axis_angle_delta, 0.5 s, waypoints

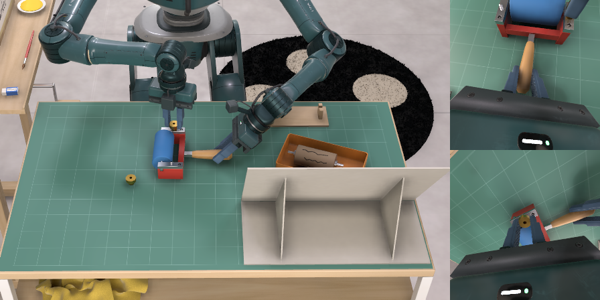R 464 -63 70, 0 0 -100, 36 93 0, 22. L 540 44 19, 5 -69 -72, -98 11 -18, 25. Base. Camera 1904 -114 1344, -72 9 -69, 11 99 2

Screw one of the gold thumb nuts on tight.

right position: 0.0 0.1 0.0; rotation: 0.01 -0.01 -1.00 44.9; gripper: 0.0
left position: 0.0 0.0 0.0; rotation: -0.15 -0.12 0.98 0.6; gripper: 0.0
base: 0.0 0.0 0.0
